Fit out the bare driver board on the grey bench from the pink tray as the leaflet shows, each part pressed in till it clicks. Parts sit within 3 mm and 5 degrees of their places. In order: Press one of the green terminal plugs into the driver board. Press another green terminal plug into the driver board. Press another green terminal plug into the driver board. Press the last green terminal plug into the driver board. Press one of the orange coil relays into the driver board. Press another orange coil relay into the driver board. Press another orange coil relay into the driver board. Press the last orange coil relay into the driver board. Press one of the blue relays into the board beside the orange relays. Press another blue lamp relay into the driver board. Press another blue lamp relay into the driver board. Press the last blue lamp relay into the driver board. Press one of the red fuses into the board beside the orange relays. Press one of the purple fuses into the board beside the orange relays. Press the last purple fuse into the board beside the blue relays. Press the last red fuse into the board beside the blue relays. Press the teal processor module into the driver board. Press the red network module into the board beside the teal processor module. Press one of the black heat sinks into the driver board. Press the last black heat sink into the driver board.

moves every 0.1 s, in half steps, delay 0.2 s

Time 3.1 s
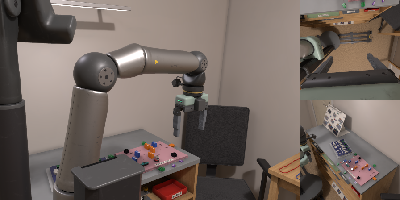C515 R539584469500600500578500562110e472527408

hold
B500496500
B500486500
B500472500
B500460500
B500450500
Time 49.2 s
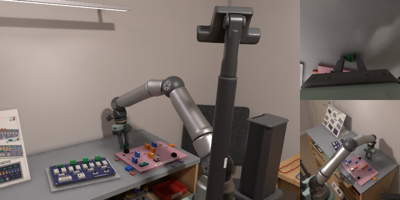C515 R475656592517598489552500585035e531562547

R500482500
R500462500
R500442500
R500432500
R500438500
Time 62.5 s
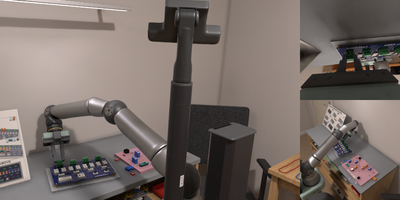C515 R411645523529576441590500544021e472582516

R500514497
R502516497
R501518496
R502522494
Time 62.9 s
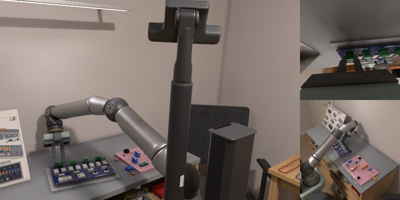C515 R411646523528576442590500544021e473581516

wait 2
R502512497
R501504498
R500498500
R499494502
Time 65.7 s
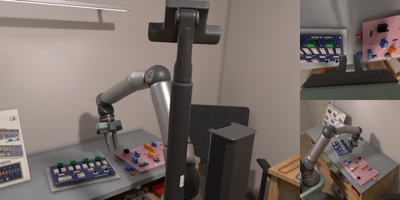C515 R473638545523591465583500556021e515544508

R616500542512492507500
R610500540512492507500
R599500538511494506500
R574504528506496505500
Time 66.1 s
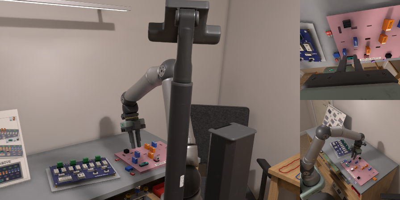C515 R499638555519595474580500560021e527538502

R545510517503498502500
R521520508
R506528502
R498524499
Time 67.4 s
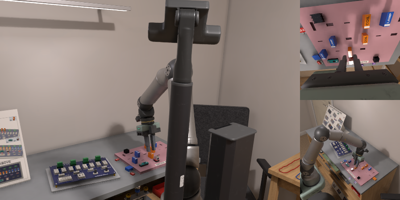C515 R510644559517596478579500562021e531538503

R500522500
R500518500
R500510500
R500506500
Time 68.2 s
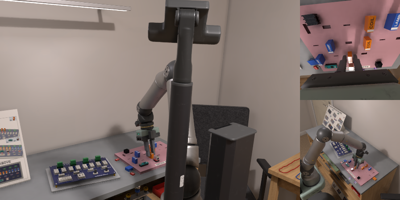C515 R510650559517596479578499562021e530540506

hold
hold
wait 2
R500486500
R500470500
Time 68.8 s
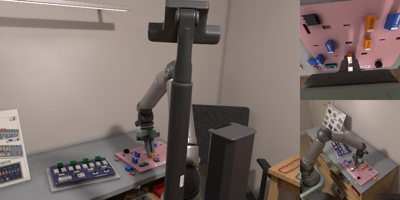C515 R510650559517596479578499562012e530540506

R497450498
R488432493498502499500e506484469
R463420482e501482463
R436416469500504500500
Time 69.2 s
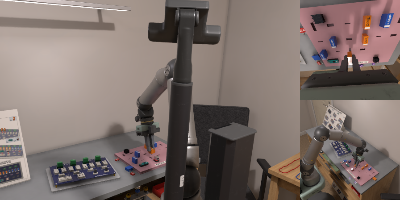C515 R509640559518596479579499562012e531537500

R411420455500506500500
R397428447500506500500
R388448446499506502500
R387468444499508502500
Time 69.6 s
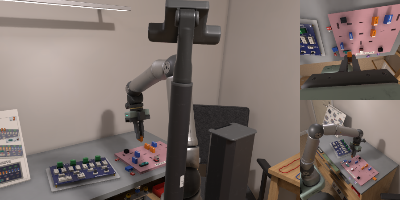C515 R490622550517596479581499559012e527533491

R388486446500508500500
R389496444500506500500
R387502444499506502500
R387502444499506502500
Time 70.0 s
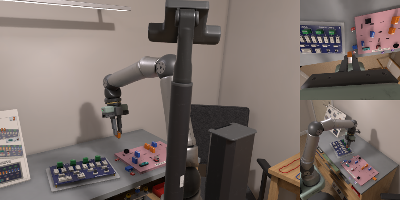C515 R465617537516596478584499555012e519534491

R389500444499506502500
R389500444502508501500
R388502446502508501500e444528521
R390506447500506503500
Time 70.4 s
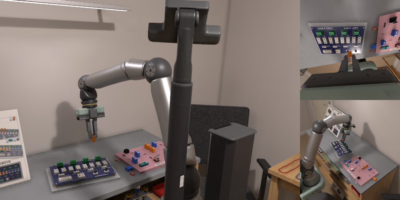C515 R440618525514596477587499550012e508539494

R396522449499506502500
R405540450500506500500
R430564467
R459580481500502503500
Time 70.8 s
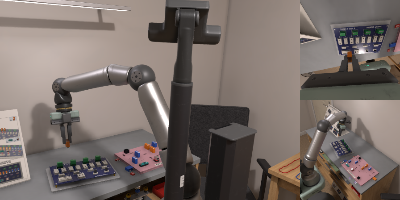C515 R417622513513596476589499546012e493547498

R482580491
R494570498
R502544501
R502522501
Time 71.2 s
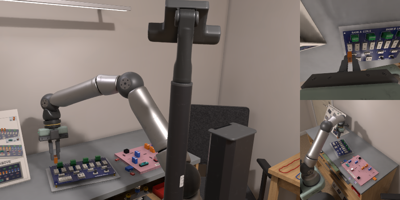C515 R411639510512596476589500545012e486553501

R502508501
hold
R502502501
R500502500
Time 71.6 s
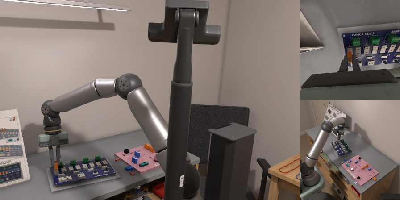C515 R411642510512596476589500545012e485554501

hold
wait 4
R502504501
R503508502500502500500
R502510501
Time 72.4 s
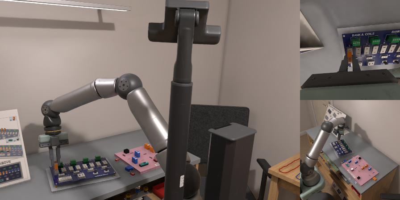C515 R411643510512596476589500545012e485554501

R500508500
R500512500
R501518498
R501522498
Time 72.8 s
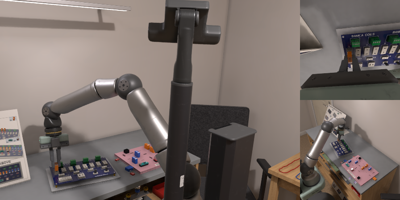C515 R411644510512596476590500544012e485554502

R501526498
R501524498
hold
hold
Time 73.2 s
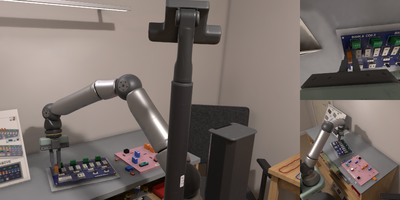C515 R411646510512596476590500544012e485555502

R501512498
R500504500
R500500500
R500498500
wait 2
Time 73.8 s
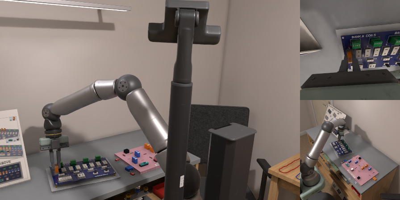C515 R411646510512596476590500544012e485555502

R500496500500500500513
hold
hold
hold
R500494500
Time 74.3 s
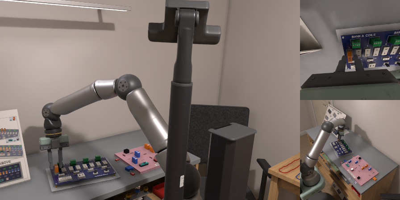C515 R411646510512596476590500544025e485555502

R500478500
R503468502
R506466505
R520474517500498500500
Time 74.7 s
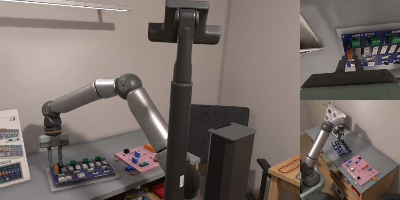C515 R411641511512596476590500544025e486553501

R543488535e532486511
R567496553498496499500e545482517
R585500567498494499500e552478517
R593500573500494500500e556478515
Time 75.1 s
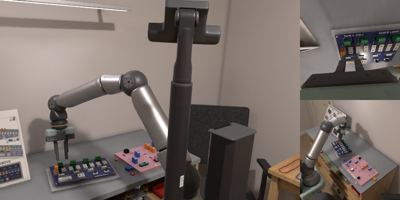C515 R421638518512596476589500546025e493550503

R598500576500494500500
R598500576501492498496
R598500576501492498500
R598500576500494500500
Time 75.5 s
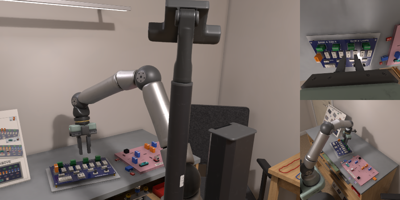C515 R442638535514596477586500551021e505545505

R598500576498494499500
R597500578498494499500
R597500578500494500500
R596500575501494498500e542506521
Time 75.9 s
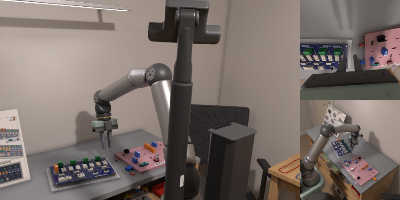C515 R464638552515596477584500555021e515544508

R596500575501494498500
R598500576500494500500
R598500576500494500500
R590504570500494500500
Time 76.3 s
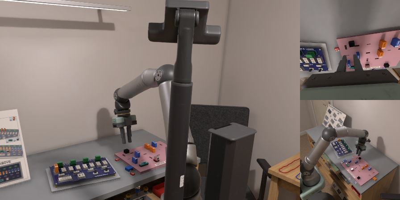C515 R486638569516596478581500559021e524546513

R579508562501494498500
R559516547
R532526527500498500500
R516528512
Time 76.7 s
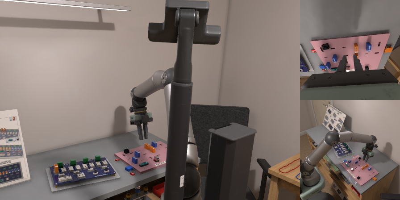C515 R503640583517596478579500562021e529550519

R504518505
R500510500
hold
hold
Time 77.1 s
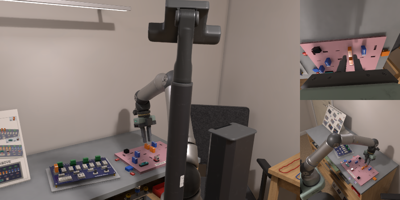C515 R505644584517596478578500562021e530552521

hold
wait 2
R499510502
R499520502
R500524503
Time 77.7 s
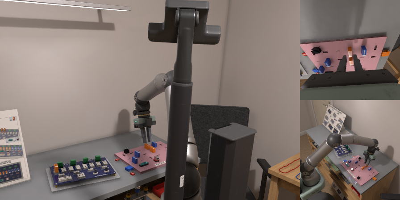C515 R505645584517596479578500562021e530552522

R500520500501500498500
R500516500
R500512500
R502508501
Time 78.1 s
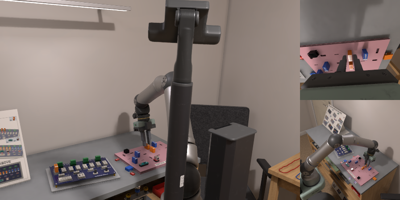C515 R505649585518596479578499562021e529553523

hold
hold
R500500500500500500479
hold
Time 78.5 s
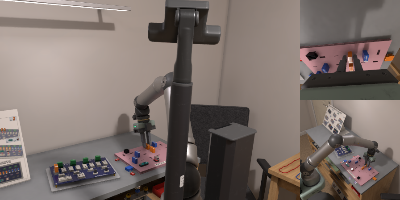C515 R505650585518596479578499562021e529554523

hold
hold
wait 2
R500486500
R500470500
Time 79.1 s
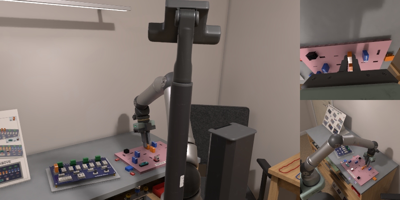C515 R505650585518596479578499562012e529554523

R500448500e510486487
R498432499
R488420489500502500500
R472416477
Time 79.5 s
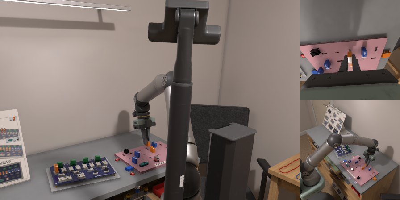C515 R505642585517596479578499562012e530550520

R449420459498502499500
R425428441500504500500
R411448428500506500500
R406468422499508502500
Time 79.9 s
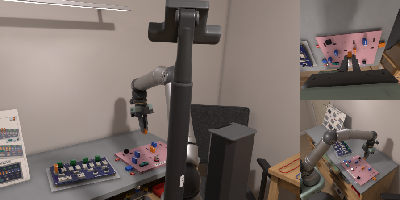C515 R497624578517596479580499561012e527544511

R403486422499508502500
R402494421500506500500
R402500421500506500500
R403502422499506502500e474498485
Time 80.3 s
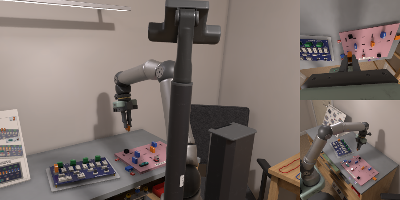C515 R475618560516596478583499556012e520540503

R405500420499506502500e473500489
R403500422499506502500
R402502421502506501500
R402506421502506501500
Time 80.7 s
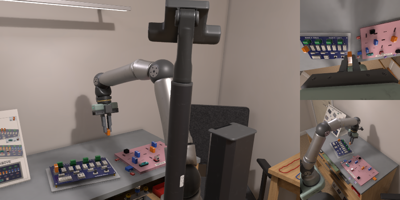C515 R454618543514596477585499552012e512540500

R402520421500508503500
R405540423499508502500
R416564432
R428580443502504501500
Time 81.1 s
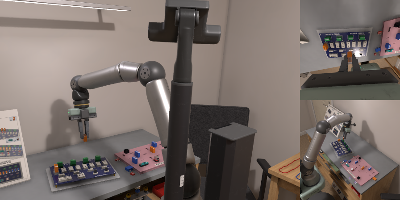C515 R432621525513597477588500548012e501543499

R453580462500504503500
R477568480
R492544494e489516514
R497520500
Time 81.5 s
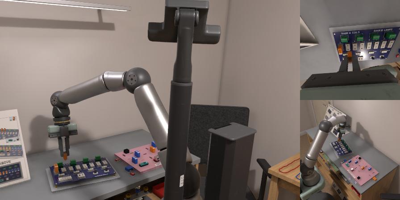C515 R418638514512597477589500545012e491549501

R500508503
R502506501
hold
hold
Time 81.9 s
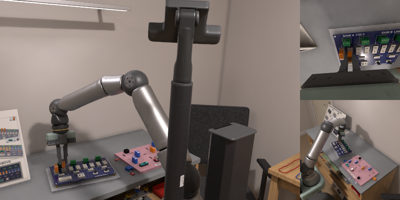C515 R417642514511597477589501545012e491551502

hold
hold
hold
R500502500
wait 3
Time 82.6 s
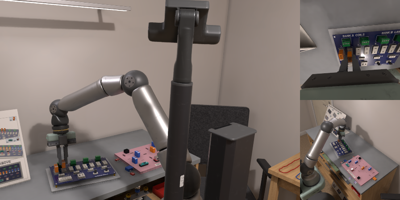C515 R418643514511597477589501545012e491551502

R502504501
R502508501501502498500
R502510501
R500508500500500500500
R500512500
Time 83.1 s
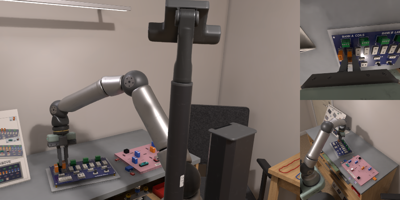C515 R418644514512597477590500544012e490551503

R501518498
R501522498
R501526498
R501520498
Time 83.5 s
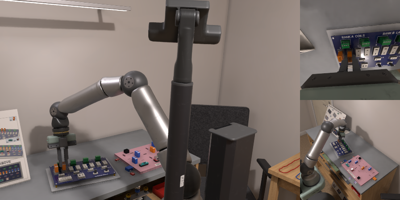C515 R418646514511597477590500545012e490552503

hold
hold
R500508500
R500502500
R500498500
